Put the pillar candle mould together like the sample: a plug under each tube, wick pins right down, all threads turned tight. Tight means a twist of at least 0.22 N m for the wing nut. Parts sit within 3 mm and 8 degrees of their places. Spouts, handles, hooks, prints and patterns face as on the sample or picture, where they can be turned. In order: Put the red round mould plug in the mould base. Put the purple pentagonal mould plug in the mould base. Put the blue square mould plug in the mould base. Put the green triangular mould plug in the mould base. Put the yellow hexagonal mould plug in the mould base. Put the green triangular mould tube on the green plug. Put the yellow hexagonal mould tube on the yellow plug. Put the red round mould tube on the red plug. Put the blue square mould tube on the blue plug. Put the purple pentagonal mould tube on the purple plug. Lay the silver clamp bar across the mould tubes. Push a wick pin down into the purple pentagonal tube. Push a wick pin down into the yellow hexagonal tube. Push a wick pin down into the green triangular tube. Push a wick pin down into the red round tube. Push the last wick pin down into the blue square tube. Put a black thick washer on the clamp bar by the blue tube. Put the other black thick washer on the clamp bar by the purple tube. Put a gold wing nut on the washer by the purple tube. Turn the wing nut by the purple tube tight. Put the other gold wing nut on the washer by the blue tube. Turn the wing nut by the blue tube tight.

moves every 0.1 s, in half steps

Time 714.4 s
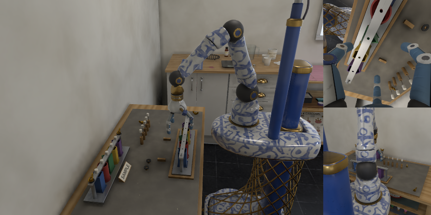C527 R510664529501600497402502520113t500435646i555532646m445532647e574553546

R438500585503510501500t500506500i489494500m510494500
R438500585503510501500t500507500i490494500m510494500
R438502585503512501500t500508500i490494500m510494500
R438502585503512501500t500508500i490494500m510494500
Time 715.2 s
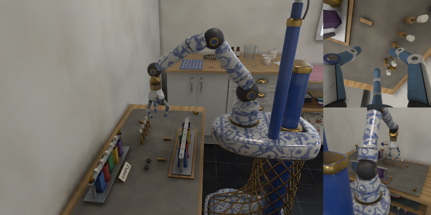C527 R484664565501600499406501534063t500453647i531518647m469518647e554563553

R440502581503510501500t500512500i490494500m511494500
R446502575501510502500t500512500i496497500m505497500
R457500559501508502500t500512500i496497500m505497500
R471500540t500509500i499500500m501499500
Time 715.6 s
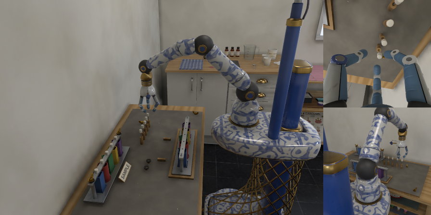C527 R472665580501600499409501541039t500469647i523513647m478513647e544572559

R484500520501502502500t500507498i488493496m512493496
Rt500502500i498499500m501499500
R500498500t500504499i496498498m504497498
Rt500513495i488493493m512493493
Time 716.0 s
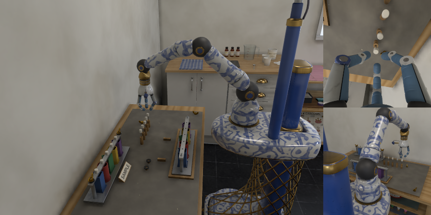C527 R470665583501600500409501542027t500475646i517510645m483510646e543573560

Rt500500501i502501501m498501501
Rt500497502i506504503m494504503
R502510499i507504504m493504504
R505532497t500502500i498499500m502499500
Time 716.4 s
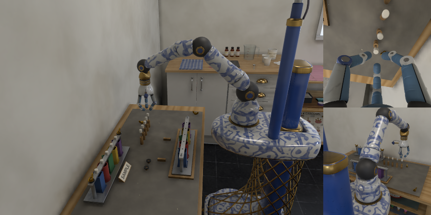C527 R470665583501600500409501542027t500477646i518511646m482510646e543573560

R506544494t500502500i500500501m499501500
R502540496t500504499i496498499m504498499
R500526500t500500501i502501501m498502501
Rm498501501
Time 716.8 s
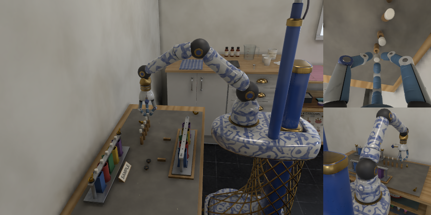C527 R471673582501600500409501542022t500480646i516509646m484509646e541575560

hold
hold
Rt500506499i496498500m504497500
hold
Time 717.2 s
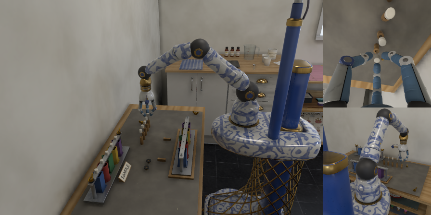C527 R471674582501600500409501542021t500482647i516510647m483509647e541575560

Rt500506500i496497500m505497500
Rt500504500i496497500m505498500
Rt500504500i496497500m505498500
Rt500505500i495498500m505497500
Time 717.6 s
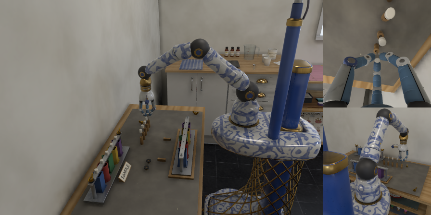C527 R471673582501600500409501542012t500486647i513507647m488507647e541575560

Rt500503499i496498498m504497498
Rt500507496i490494494m510494494
Rt500512493i484491489m516491489
Rt500513493i484491489m516491489
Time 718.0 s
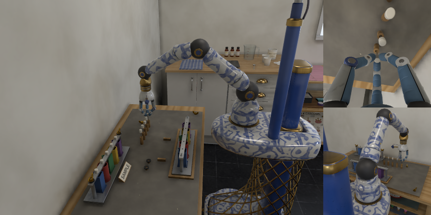C527 R471673582501600500409501542009t500488646i512506646m489506647e541575560

R502486499t500512493
R500462500
R507436496
R517418489500502500500i485491491
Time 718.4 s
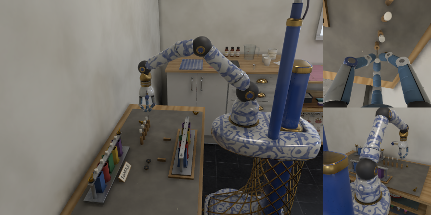C527 R472664581500600500409500542009t500488646i512506646m489506646e543572560

R542422476500506500500
R569446459500510500500
R587464447499512498500
R595470441499514498500
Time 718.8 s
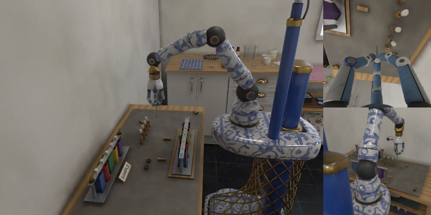C527 R486653572500600500412500548009t500488646i512506646m489506646e558561555

R594470443499514498500
R595470441499512498500
R595470441499512498500
R593470441499514498500
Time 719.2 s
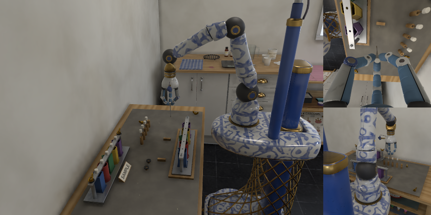C527 R504647562499600500417499555009t500488646i512506646m489506646e578551553

R591470442499514498500
R590472445499512498500
R577484453500510496500
R550506470500506496500
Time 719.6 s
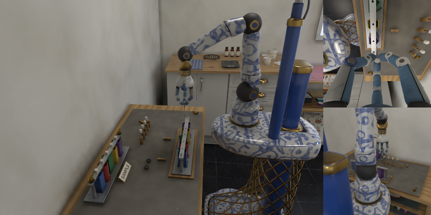C527 R524642550500600500422500563009t500488646i512506646m489506646e597548556

R523518483499504498500
hold
hold
hold
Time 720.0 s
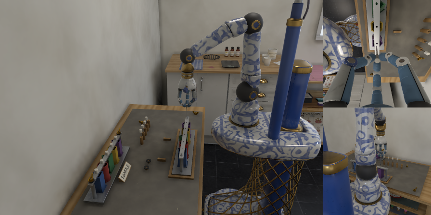C527 R525644549500600500423500564009t500488646i512506646m489506646e599547556

R500500500
R502506499
R502514496501500502500
R501518494
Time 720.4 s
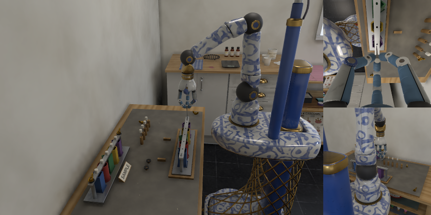C527 R526646548499600500423500564009t500488646i512506646m489506646e599547556

R500518496499500503500
R499516498
R500514500
R500510500
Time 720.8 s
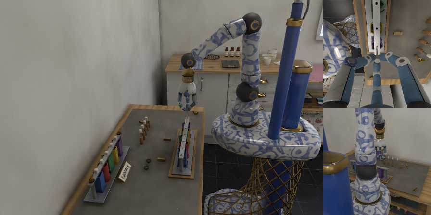C527 R525649548499600500423499564009t500488646i512506646m489506646e598548555

hold
hold
hold
R500518500
R500538500
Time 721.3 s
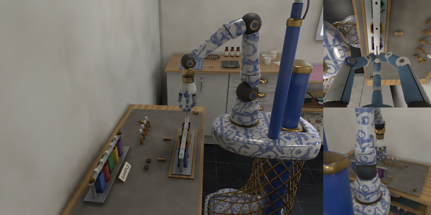C527 R526651548498600500423499564009t500488646i512506646m489506646e597548555

R500552500
R500554500
R500546500
R500536500
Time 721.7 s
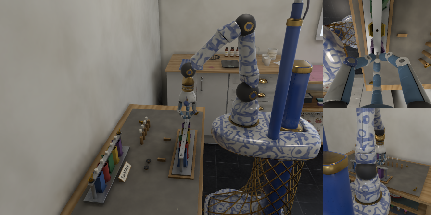C527 R525662548499600500423499564009t500488646i512506646m489506646e590548553

R500526500
R500518500
R500516500
R500514500t500509496i488494494m511494494
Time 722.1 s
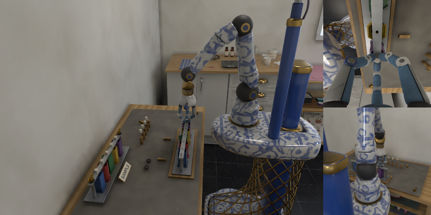C527 R525667548499600500423499564009t500488646i512506646m489506646e587549552

R500508500t500503499i496498498m504498498
Rt500499500i501500500m499500500
Rt500499500i501500500m499501500
Rt500498500i501501500m499501500
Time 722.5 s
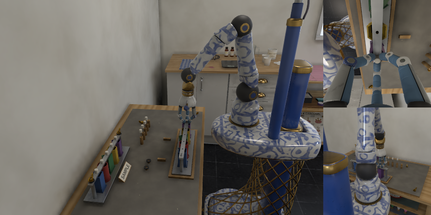C527 R525668548498600500423499564013t500486646i513507646m488507646e586549552

Rt500498500i502501500m498501500
Rt500495500i504503500m495503500
Ri504503500m494504501
Ri505503500m494504501
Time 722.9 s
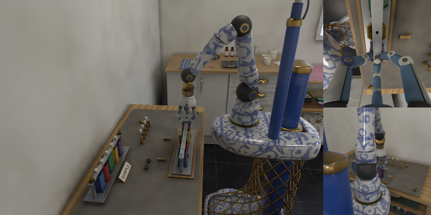C527 R525668548498600500423499564021t500481646i517509646m485509646e586549552

Ri502502500m495503501
Rt500499500i500501500
Ri499500500m496502501
hold
Rm497502502
Rm498502502
R498498501
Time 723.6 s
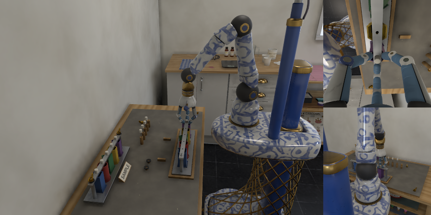C527 R525668548498600500423499564025t500480646i517510646m482510646e586549552

R497478502
R490458506t500499500i501500500m497502501
R460460519m500500499
R426476533502500499500t500499500m501499499
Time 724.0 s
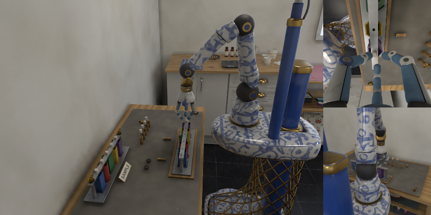C527 R522661549498600499423499564027t500479646i518510646m480512647e587549553

R404496540
R399506543m501499500
R400510545500498500500
R399510546
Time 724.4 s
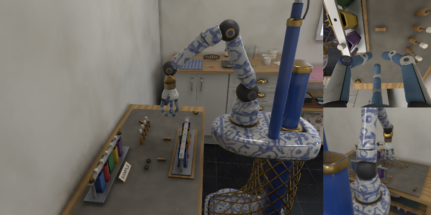C527 R504661557500600500423500564027t500479646i518510646m481511647e569554551

R399510546
R400510545503500501500
R404510542e421556506
R408510538e427558509
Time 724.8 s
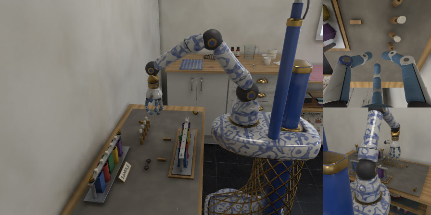C527 R480663567501600500423501563027t500479646i518510646m481511647e552565553

R427508530e444548512
R450504522e462534510
R474502512
R492500503500500500500
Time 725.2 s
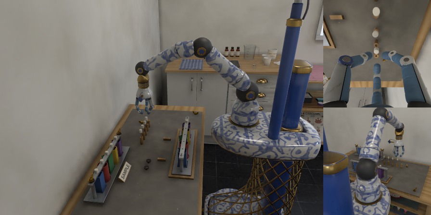C527 R469665572501600500423500563027t500479646i518510646m481511647e543573555

hold
hold
R502522496499500503500
R504540495
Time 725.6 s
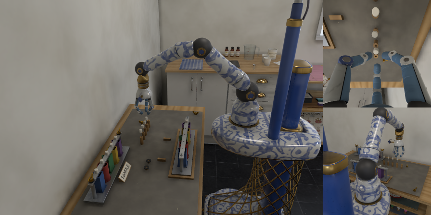C527 R469665572501600500423500563027t500479646i518510646m481511647e542573555

R504542495498500501500
R501534497
R500520500
hold
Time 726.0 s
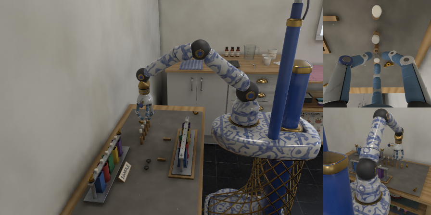C527 R469673571500600499423501563027t500479646i518510646m481511647e541575555

hold
Rt500502500i498499500m503498500
Rt500504500i497498500m505497500
Rt500504501i497498501
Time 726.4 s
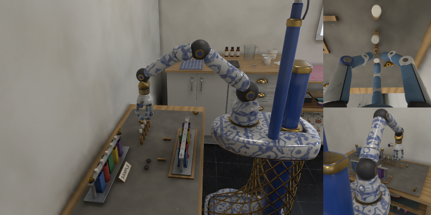C527 R469674571500600499423500563021t500482646i516509646m484509647e541575555

Rt500504500i496498500m505497499
Rt500505500i496498500m505497500
Rt500506500i495498500
Rt500505500i496498500m504498500
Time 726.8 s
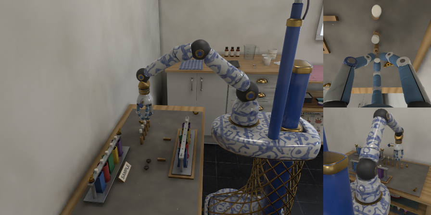C527 R469674571500600499423500563013t500486647i513508647m488507647e541575555

Rt500502499i499499499m502499499
Rt500506496i493495495m508495495
Rt500511494i487492492m514491491
R500496500t500513493i484491490m517490489
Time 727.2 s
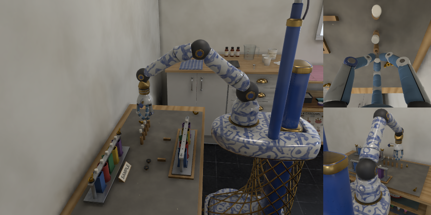C527 R469674571500600499423500563010t500487647i512507646m489506646e541575555

R500474500
R503446498
R513424491
R529418482m515490490
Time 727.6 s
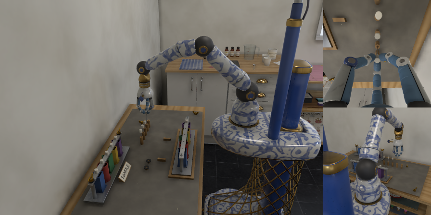C527 R471662570499600499423500563009t500487646i512507646m490506646e545571555

R555436463
R579456445
R589468436
R592470436
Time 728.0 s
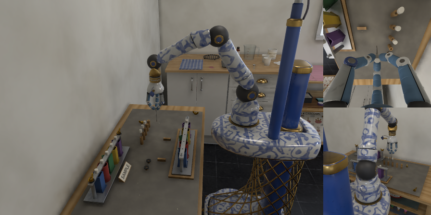C527 R487652559499600500423499563009t500487646i512507646m490506646e560559551

R592470436
R592470436
R593470434
R591470435
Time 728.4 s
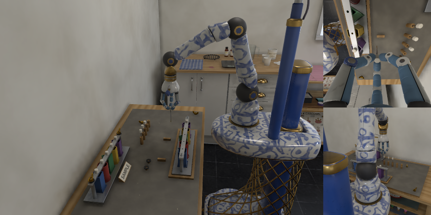C527 R504647547499600500423499563009t500487646i512507646m490506646e579551550

R591472437
R584476442
R560494457
R535514473
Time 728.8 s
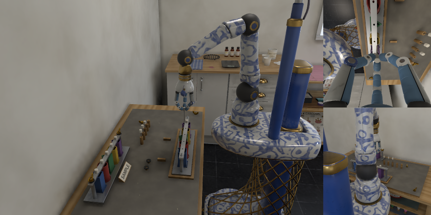C527 R522643535499600500423499563009t500487646i512507646m490506646e594548553

R516516488
R505506497
hold
hold
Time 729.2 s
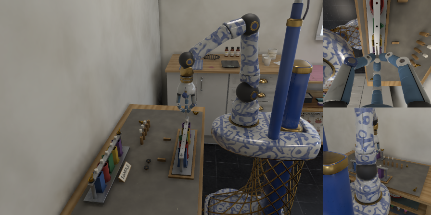C527 R523644534500600500423500563009t500487646i512507646m490506646e595548553

R500510496
R500518493499500503500
R498520494
R499516498
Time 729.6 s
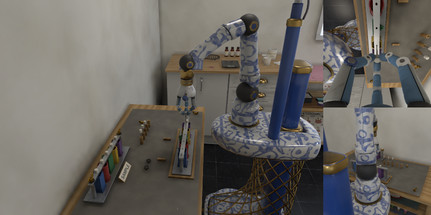C527 R523648533499600500423499563009t500487646i512507646m490506646e594548553

R500514500
R500512500
hold
R500502500
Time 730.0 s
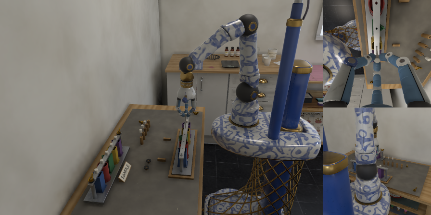C527 R523650533499600500423499563009t500487646i512507646m490506646e593548552

hold
hold
R500518500
R500538500
R500552500
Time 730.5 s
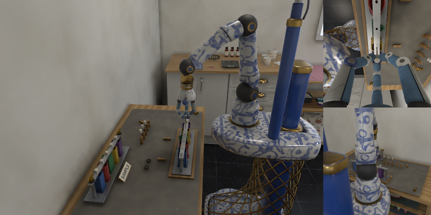C527 R523654533499600500423499563009t500487646i512507646m490506646e591549551

R500554500
R500546500
R500536500
R500526500
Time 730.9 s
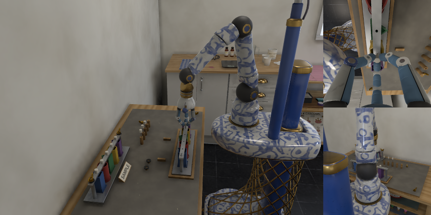C527 R523664533499600500423499563009t500487646i512507646m490506646e585550549

R500518500
R500514500
R500514500t500510495i489494494m511493493
R500510500t500503498i496498498m504497498
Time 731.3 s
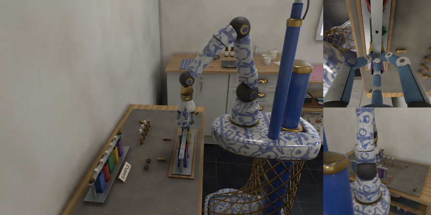C527 R523667533499600500423499563009t500487646i512507646m490506646e583550548

Rt500499500i501500500m499500500
Rt500499500i501501500m499501500
Rt500498500i501501500m498501500
Rt500498500i502501500m498501500
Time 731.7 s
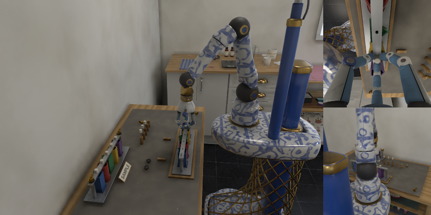C527 R523668533499600500423499563013t500485646i513508646m488507646e582550548

Rt500495500i504502500m495503501
Ri505503500m494504501
Ri503502500m493504501
Rm493504501
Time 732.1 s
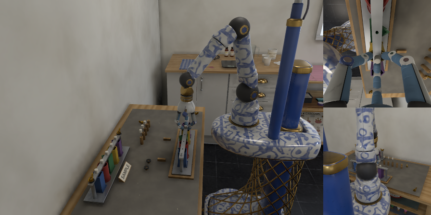C527 R523668533499600500423499563023t500481646i518510646m484509645e582551548

Ri500500501m494504502
Rm495503502
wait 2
R497476502
R488456508t500498500i501501500m495503502
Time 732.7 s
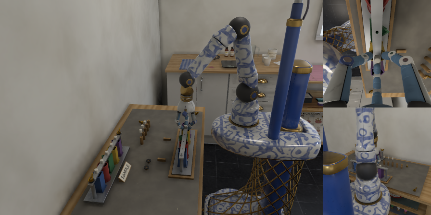C527 R522666533499600500423499563026t500480646i518510647m480512647e583550548

R459460521m500500501
R428478536502500499500m502499499
R406496546m503498499
R403504548
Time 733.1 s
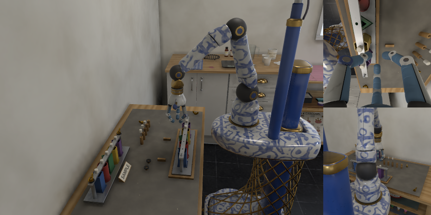C527 R509661540500600500423500564028t500479646i519511647m480511647e577552548

R403508548
R401510549500502500500
R401512549
R401510549501500502500
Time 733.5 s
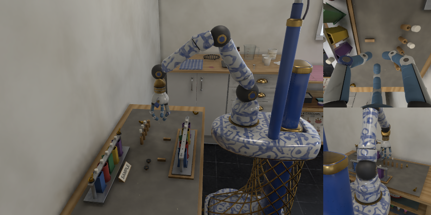C527 R488663550501600500423501564027t500479646i519511647m481511647e559560548

R404510547
R411510543501500502500
R430508535
R451504524501500502500
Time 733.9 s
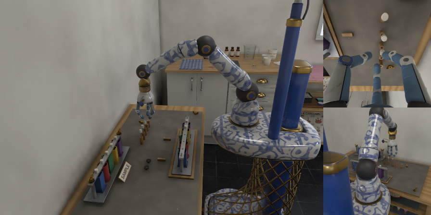C527 R470665559501600500423501564027t500479646i519511647m481511647e545571551

R474502512
hold
hold
R502498499
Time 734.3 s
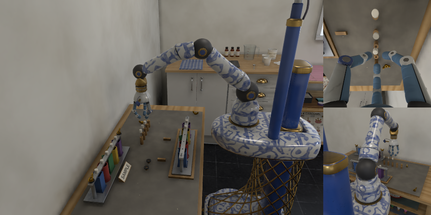C527 R467665560501600500423500564027t500479646i519511647m481511647e542573552

hold
hold
R503520498499500498500
R508540497
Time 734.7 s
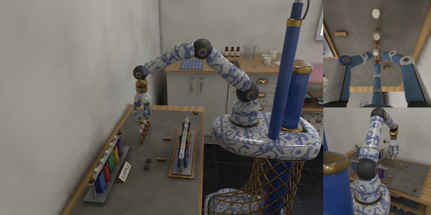C527 R467666560501600500423500564027t500479646i519511647m481511647e542574552

R505544497
R502534499498498501500
R500518500
hold
